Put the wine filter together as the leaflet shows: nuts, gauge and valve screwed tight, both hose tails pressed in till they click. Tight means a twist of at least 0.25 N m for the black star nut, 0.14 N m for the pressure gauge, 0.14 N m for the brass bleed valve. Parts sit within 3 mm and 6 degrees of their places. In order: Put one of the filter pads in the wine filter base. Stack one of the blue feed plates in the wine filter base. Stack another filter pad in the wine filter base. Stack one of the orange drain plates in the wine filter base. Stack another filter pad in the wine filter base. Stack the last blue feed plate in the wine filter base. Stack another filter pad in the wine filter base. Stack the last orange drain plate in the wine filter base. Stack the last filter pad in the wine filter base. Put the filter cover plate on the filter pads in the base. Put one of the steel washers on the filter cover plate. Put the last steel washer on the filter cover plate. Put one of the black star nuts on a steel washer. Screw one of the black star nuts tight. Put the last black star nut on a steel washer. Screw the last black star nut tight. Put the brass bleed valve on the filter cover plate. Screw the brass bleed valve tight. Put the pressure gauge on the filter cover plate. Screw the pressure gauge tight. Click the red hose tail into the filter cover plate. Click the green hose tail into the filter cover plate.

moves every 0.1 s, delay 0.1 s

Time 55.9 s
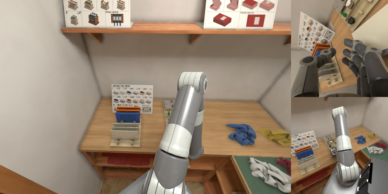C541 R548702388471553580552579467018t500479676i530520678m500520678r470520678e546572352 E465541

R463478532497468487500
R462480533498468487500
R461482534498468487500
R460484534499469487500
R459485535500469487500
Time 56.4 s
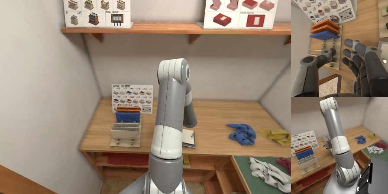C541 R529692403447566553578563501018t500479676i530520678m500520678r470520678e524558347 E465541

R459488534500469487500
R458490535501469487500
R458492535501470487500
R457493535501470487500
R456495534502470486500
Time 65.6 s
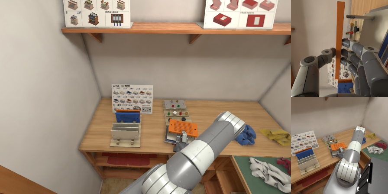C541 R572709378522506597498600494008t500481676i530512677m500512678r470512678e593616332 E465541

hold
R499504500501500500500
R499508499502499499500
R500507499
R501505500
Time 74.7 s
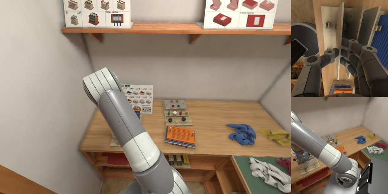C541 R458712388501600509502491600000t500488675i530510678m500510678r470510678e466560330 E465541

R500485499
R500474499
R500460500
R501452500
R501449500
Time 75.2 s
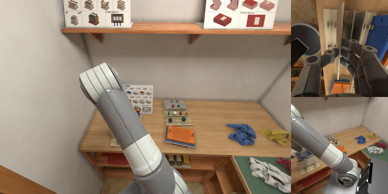C541 R458698388500600509502491600000t500488675i530510678m500510678r470510678e469553323 E465541

R503449500500502502500
R507451501500505506500
R517457501500510512500
R530468501501516518500e546478487
R539478501501519522500e546482490
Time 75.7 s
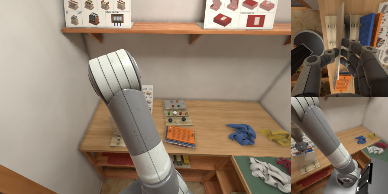C541 R463672389488599511515491598000t500488675i530510678m500510678r470510678e484538310 E465541

R542486500500520522500
R543491499500520521500
R545496498500521521500
R548498498500522522500
R551500498500523523500
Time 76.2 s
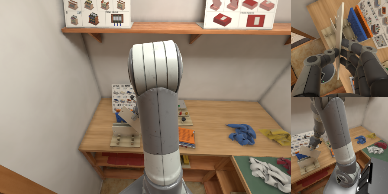C541 R486666388456586524553504584000t500488675i530510678m500510678r470510678e505532307 E465541

R552503498500524523500
R552506497500525523500
R552507497500525522500
R551509496501525522500
R550512495501525523500
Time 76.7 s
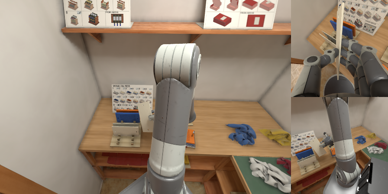C541 R515667388440563550578534552000t500488675i530510678m500510678r470510678e520536319 E465541

R549514495500525523500
R547515495500525523500
R544517494500525522500
R543518493500525522500
R540519494500526522500
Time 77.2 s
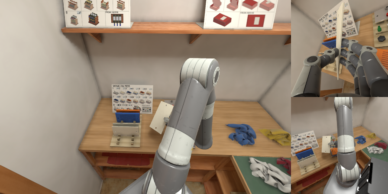C541 R541675386450538578573567514000t500488675i530510678m500510678r470510678e544552336 E465541

R538521494501526522500
R535523493501526522500
R533525493501527521500
R528527493501527520500
R524530493501527521500
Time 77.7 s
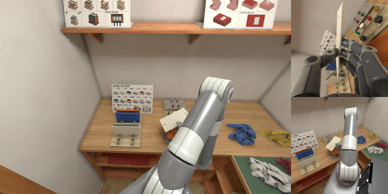C541 R563687383483522596538591486000t500488675i530510678m500510678r470510678e567574341 E465541

R518532492502526520500
R513534491502526519500
R507533493501521515500
R501530497501512508500
R499520499500505503500
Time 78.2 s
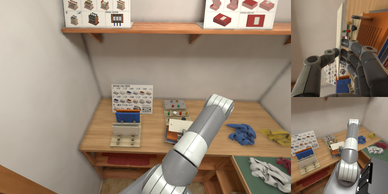C541 R572705378520519596498598481000t500488675i530510678m500510678r470510678e580599343 E465541

R500508499500501501500
hold
hold
hold
hold
R499503501499500500500
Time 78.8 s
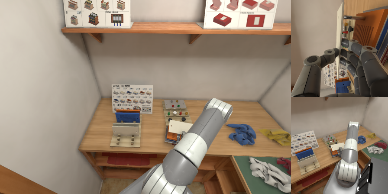C541 R572709378522519596496598481000t500488675i530510678m500510678r470510678e582605344 E465541

R499506502498500500500
R500506502
R500505500499500500500
R500504500
R500503501
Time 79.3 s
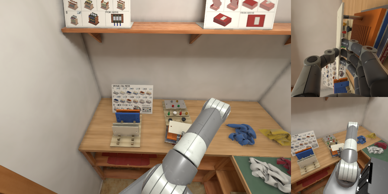C541 R572711379522521595496598479000t500488675i530510678m500510678r470510678e581606345 E465541

R500502500
R499501499
R499501498
R499501498
R500502499
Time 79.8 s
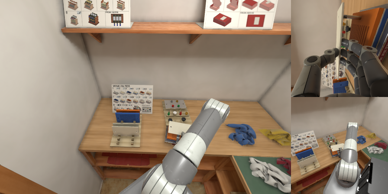C541 R572712379522521595496598479000t500488675i530510678m500510678r470510678e581607345 E465541

R500503500
R500502500
R500501500
hold
hold
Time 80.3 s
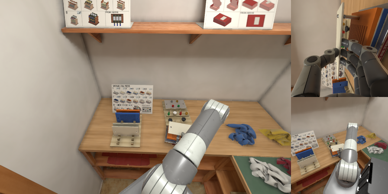C541 R572714379522521595496598479000t500488675i530510678m500510678r470510678e581609345 E465541

R500507500497500501500
R500514501493500502500
R500515501492500502500
R500514501493500501500
R501512500494501501500
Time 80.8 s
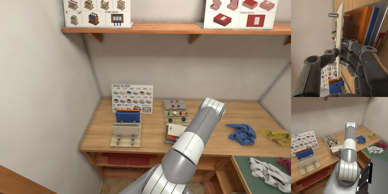C541 R572719379521530593494595470000t500488675i530510678m500510678r470510678e578608348 E465541

R500510500
R499505500498500500500
R500501500499500500500
hold
hold
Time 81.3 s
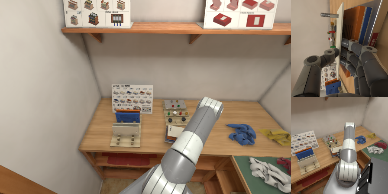C541 R572723379521535591493594466000t500488675i530510678m500510678r470510678e576608349 E465541

R500497500t500509496i500495498m500495498r500494498
R499495499500500501500t500500499i500499500m500499500r500499500
R499497498t500499500i500501500m500502500r500502500
R499501497t500498500i500503500m500503500r500503500
R499503494t500497500i500504500m500504500r500504500
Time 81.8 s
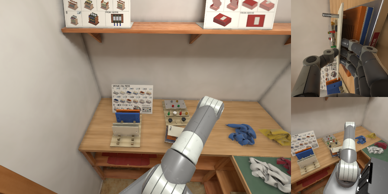C541 R572722379521535591492594466002t500486676i530511678m500511678r470511678e576606349 E465541

R498503493t500493500i500508500m500507500r500508500
R498505492
R498506491m500505500
R498505490
R497501491500498499500
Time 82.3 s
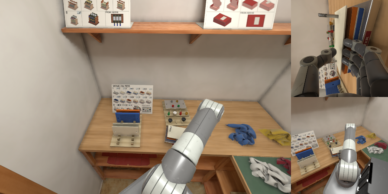C541 R571724374521535591492594466016t500479676i530519678m500519678r470519678e578611348 E465541

R492483500497488493500t500499500
R486464511494477487500
R478458518494472484500
R472461521495470482500
R468466524496469482500
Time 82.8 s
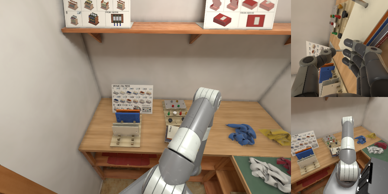C541 R563710378496540591524589462018t500478676i530520678m500520678r470519678e569594351 E465541

R465470525497469482500
R462473526498469481500
R459476527498469481500
R458478527499470482500
R457480527499470482500
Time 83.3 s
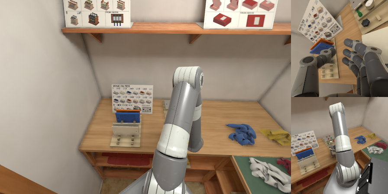C541 R541695392462552576570570487018t500478676i530520678m500520678r470519678e542567350 E465541

R457483527499470482500
R455484528500470482500
R454486528501471481500
R453488528501471481500
R453489527501471481500
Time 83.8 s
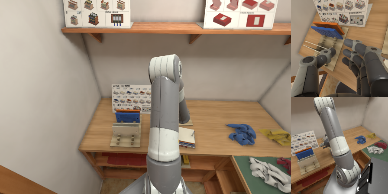C541 R515687407447569549585541534018t500478676i530520678m500520678r470519678e517553343 E465541

R453491527501471481500
R452494528501471480500
R451496527502472480500
R450499526503472479500
R450502525503472479500
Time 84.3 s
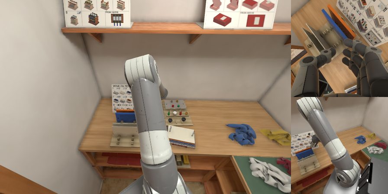C541 R489684421457587523563511577018t500478676i530520678m500520678r470519678e497553340 E465541

R451506524503473478500
R453512523503474477500
R455520519503474476500
R460528515504477476500
R474534509504485483500
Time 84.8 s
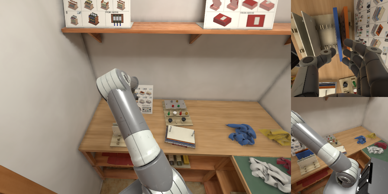C541 R464691433490599513515489598018t500478676i530520678m500520678r470519678e472567341 E465541

R488535503503493491500
R499523500
hold
R501501499500500500500
R501500499
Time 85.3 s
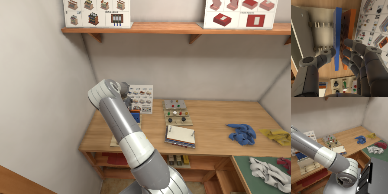C541 R459703435501599516502484599018t500478676i530520678m500520678r470519678e460580342 E465541

hold
hold
hold
R500508499
R500516500
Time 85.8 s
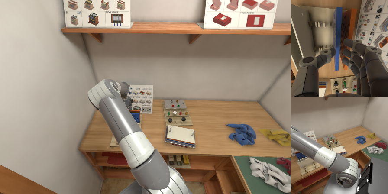C541 R459703435501599516502484599018t500478676i530520678m500520678r470519678e460580342 E465541

R501515500
R501510500
R500509498500500501500
R500508497
R500508497
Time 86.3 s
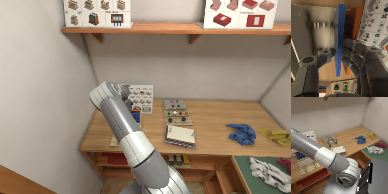C541 R459710434500599515502485599018t500478676i530520678m500520678r470519678e460583344 E465541

R500508497
hold
R500501500
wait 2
Rt500505500i500495500m500495500r500494500
R500500501
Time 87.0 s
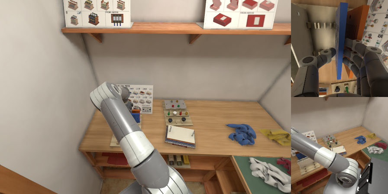C541 R459713434500599516502484599018t500478676i530520678m500520678r470519678e460584344 E465541

Rt500505500i500495500m500495500r500494500
R500500501t500501500i500495500m500495500r500499500
R500500501t500505498i500498499m500498499r500497498
Rt500512495i500495498m500495498r500493497
Rt500520491i500492496m500492496r500490496
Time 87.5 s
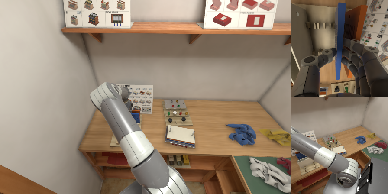C541 R459712434500599516502484599011t500481676i530515679m500515678r470515679e460584345 E465541

Rt500521491i500490496m500491496r500489496
R500499500m500490496
R500497500
R500493500r500489496
R500486500e498493494
R500477500e498489491
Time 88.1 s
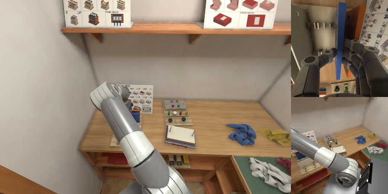C541 R459712434500599515502485599008t500483676i530515678m500515678r470515678e460584344 E465541

R500463500
R501452500
R500447500
R501448499500501500500
R506450497500504504500
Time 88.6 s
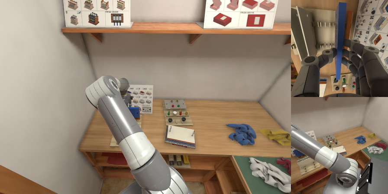C541 R459690434500599516502484599008t500483676i530515678m500515678r470514678e462572338 E465541

R512454494501509510500
R525464489503515517500
R536476483503520523500e544459486
R543484480503522526500e550463488
R545490479503522526500
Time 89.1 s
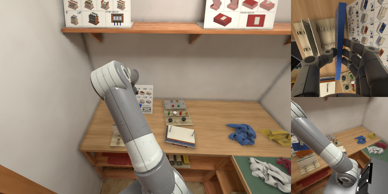C541 R469669429480595522528484595008t500483676i530515678m500515678r470514678e477552329 E465541

R546495477503522526500
R547499476503522526500
R547501476502522526500
R547503476502522526500
R547506476503522526500
